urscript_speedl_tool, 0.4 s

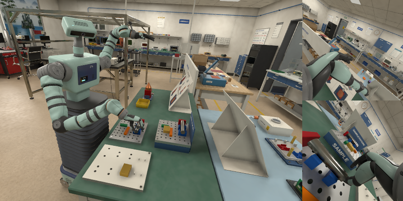R -36 491 672, 32 93 -15, 93 -34 -12, 19, tips 12 17 104, 13 61 106, 6 36 63. L -15 15 1155, 70 28 -66, -68 0 -73, 81, tips 13 10 103, 18 -89 104, 3 -89 105. Base. Camera 548, 3 41 91, 100 -7 0

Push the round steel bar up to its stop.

speedl(in_tool([0.011, 0.000, 0.001, 0.00, 0.00, 0.00]), a=5) # right
rq_move(199) # right
set_thumb([0.002, 0.003, 0.000]) # right
set_index([0.000, 0.000, 0.000]) # right
set_middle([0.000, 0.000, 0.000]) # right
speedl(in_tool([0.000, 0.000, 0.000, 0.00, 0.00, 0.00]), a=5) # left
rq_move(0) # left
set_thumb([0.000, 0.000, 0.000]) # left
set_index([0.000, 0.000, 0.000]) # left
set_middle([0.000, 0.000, 0.000]) # left
set_base([0.000, 0.000, 0.000])
